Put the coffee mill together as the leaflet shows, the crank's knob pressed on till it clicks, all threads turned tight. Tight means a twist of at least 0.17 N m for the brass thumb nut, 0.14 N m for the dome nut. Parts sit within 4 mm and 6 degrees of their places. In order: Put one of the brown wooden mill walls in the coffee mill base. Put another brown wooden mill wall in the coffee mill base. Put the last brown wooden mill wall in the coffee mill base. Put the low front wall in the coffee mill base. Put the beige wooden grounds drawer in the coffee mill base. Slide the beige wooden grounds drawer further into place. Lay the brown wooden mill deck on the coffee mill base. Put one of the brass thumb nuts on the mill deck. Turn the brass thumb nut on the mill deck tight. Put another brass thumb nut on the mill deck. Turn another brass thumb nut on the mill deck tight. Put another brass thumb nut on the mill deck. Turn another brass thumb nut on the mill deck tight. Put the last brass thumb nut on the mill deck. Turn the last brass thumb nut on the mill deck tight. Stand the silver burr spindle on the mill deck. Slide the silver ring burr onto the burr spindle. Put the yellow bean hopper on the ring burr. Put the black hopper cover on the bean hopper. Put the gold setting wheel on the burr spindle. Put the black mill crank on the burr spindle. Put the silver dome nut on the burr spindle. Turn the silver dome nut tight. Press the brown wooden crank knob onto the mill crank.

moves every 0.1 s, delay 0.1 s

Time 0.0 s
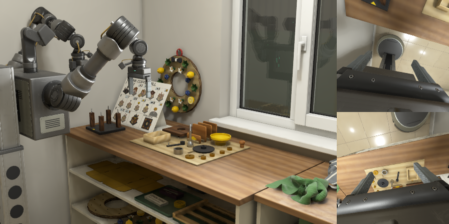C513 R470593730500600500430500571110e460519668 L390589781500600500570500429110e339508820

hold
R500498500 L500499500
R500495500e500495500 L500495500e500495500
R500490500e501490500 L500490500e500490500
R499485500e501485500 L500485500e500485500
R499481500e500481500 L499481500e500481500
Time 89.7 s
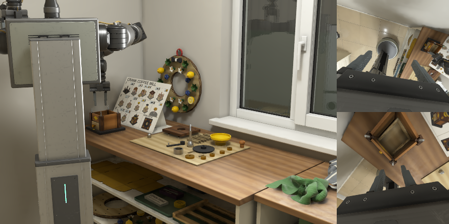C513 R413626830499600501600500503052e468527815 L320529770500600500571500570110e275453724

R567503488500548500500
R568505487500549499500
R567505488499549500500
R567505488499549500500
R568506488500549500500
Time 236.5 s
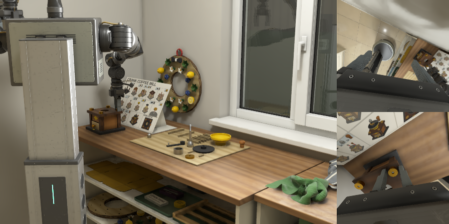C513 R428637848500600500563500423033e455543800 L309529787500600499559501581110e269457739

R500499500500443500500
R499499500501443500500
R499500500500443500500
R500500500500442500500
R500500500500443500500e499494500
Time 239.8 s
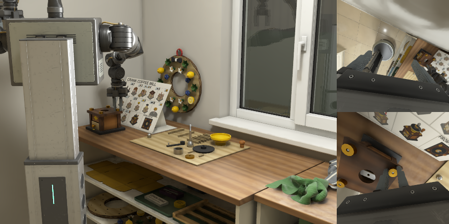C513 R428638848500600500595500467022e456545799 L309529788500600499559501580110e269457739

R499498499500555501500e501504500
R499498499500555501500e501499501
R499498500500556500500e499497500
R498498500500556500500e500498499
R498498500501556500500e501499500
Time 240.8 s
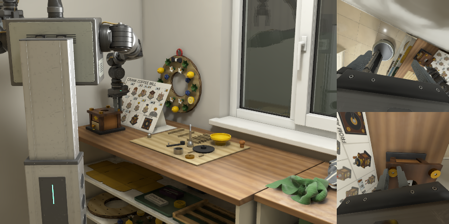C513 R428638848500600500427500432022e456547799 L309529787500600499559501580110e269457739

R499498501501534500500
R499498501500529500500
R499498501500527500500e500497499
R499498501501518500500
hold
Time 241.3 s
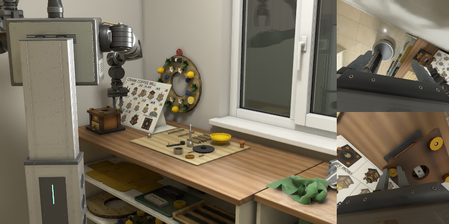C513 R428638848500600500402500479024e455547799 L309529787500600499559501581110e269457739

R499498499500502500500
hold
hold
R499498499500501500511
hold
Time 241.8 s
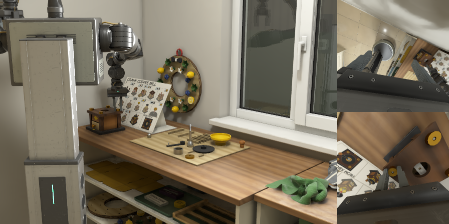C513 R428638848500600500401500485023e456546799 L309529788500600499559501580110e269457739

hold
hold
hold
hold
hold
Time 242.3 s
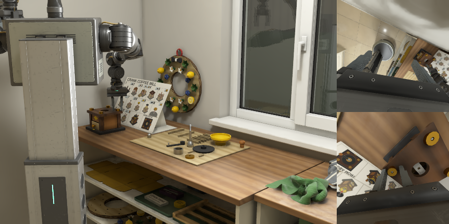C513 R428637848500600500401500486034e456546799 L309529787500600499559501581110e269457739

hold
R501501499
hold
hold
hold
R500496500
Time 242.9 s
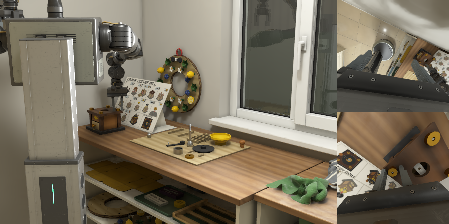C513 R428637848500600500401500486034e456546799 L309529787500600499559501581110e269457739

R501491500e504491502
R504483497e513481502
R509477492500499500500e524475501
R518476484500498500500e537473498
R527480476500497500497e546476495
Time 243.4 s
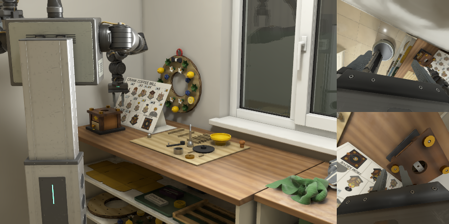C513 R432629845501600501401501484034e466537800 L308529787500600499559501581110e269457739

R536484469499495501497e555481488
R542489464499494501500e559487482
R544492462499495500500
R545494461499495500500
R545494461500494500500
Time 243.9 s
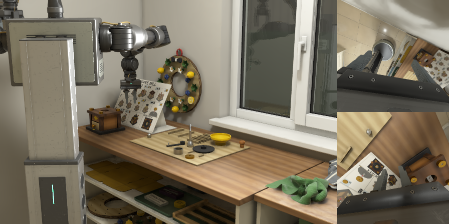C513 R454623827500600500403500475031e496530791 L309529787500600499559501580110e269457739

R546496460500494500500
R549498458499494500500
R552499455499494500500e549494456
R553501454500493500500
R553503455500493500500
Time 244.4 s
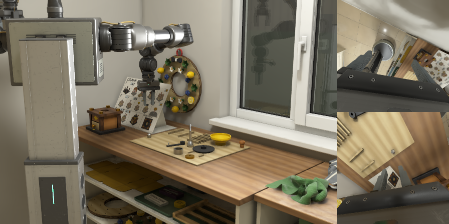C513 R481622804500600501407500464031e524527769 L309529787500600499559501581110e269457739

R552505455499494500500
R553506454499494500500
R553508454500493500500
R551509455500493499500
R548510458500494499500
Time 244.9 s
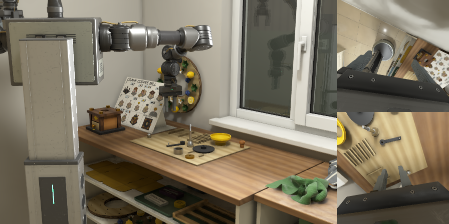C513 R510625781500600501412500453031e542529737 L309529787500600499559501581110e268457739

R543510463500495500500
R535508470500496500500
R527507477499497499500
R519505484500498499500
R512503490500498500500
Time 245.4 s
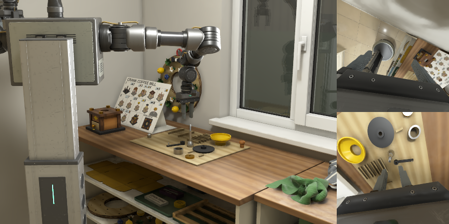C513 R527629767500600500415500447031e547530719 L309529787500600499559501581110e268457739

R505501495
hold
R500500500
hold
hold
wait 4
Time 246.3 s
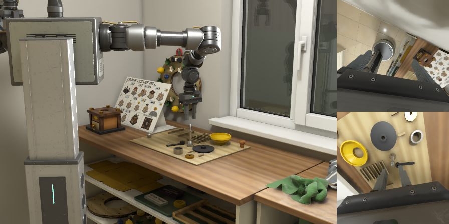C513 R529630765500600500416500446031e547530716 L309529787500600499559501580110e269457739

R499500501
hold
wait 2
R500503500
R500508500
R501515500
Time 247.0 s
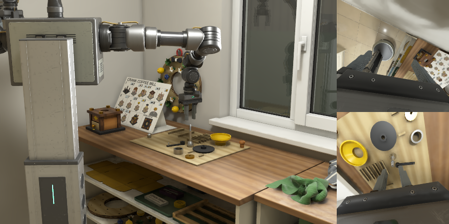C513 R529630765500600500416500446031e547530716 L309529787500600499559501580110e269457739

R501521500
R500522500
R500519500
R500513500
R500507500
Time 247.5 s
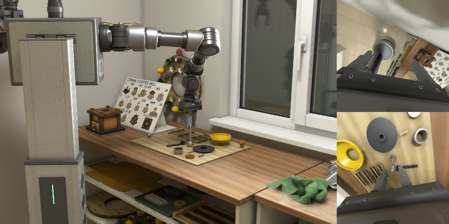C513 R529641765500600500416500446031e546532722 L309529787500600499559501581110e269457739

hold
R500501499
R500500500500500500469
R500500500
hold
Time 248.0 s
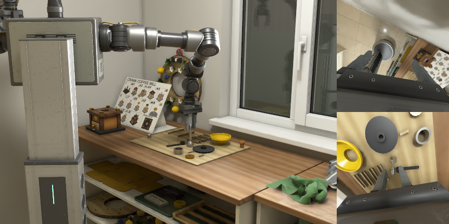C513 R529642765500600500416500446029e546533722 L309529787500600499559501581110e269457739

hold
hold
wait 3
R500496500
R499491500
R496481502
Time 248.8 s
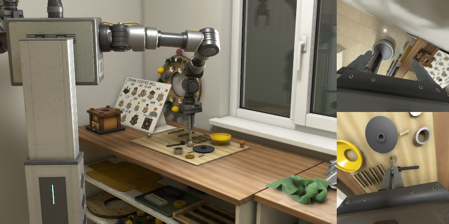C513 R529641765500600500416500446007e546532721 L309529787500600499559501581110e269457739

R492473506
R483471514500498500500
R473473521500497500500
R464477528500497500500e495495536
R457480534500496500500
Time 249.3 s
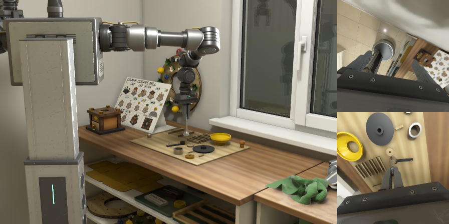C513 R520628772500600501418500443007e545530727 L309529787500600499559501581110e269457739

R454482537500496500500
R452485536500496500500
R452486536500496500500
R451486536500495500500e473490555
R449487538500495500500e466490556
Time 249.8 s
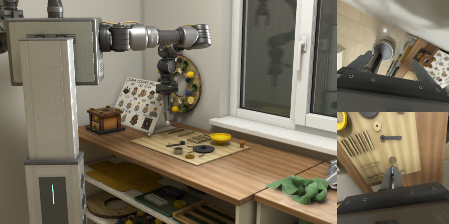C513 R495620790500600500422500437007e534526756 L309529787499600499559501581110e269457739

R445487541500495500500e461492556
R442488542500495501500e453485555
R442489543500495501500e447481552
R443490542501495500500
R443491541501495500500
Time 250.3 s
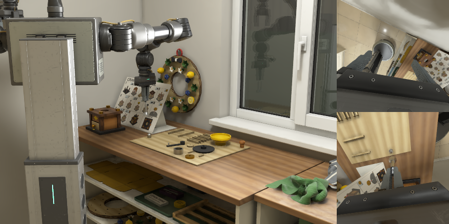C513 R465614812500600500428500430007e508520783 L309529787500600499559501580110e269457739

R441491542501494500500
R442493541500495500500
R441495541500495500500
R441496541501495500500e431498522
R446498538501495500500
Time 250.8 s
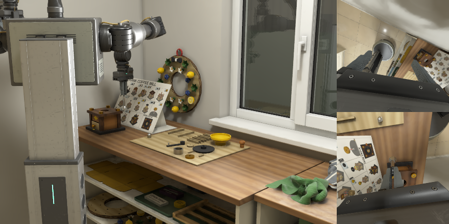C513 R433611833500600499435499424007e473519799 L309529787499600499559501580110e269457739

R451500535501495500500
R461502528501496500500
R470503522
R481504515501499500500
R489503509
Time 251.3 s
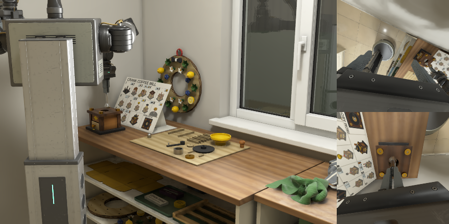C513 R410611848500600500440500420007e444523801 L308529787500600499559501581110e269458739

R495501504500499500500
hold
hold
hold
hold
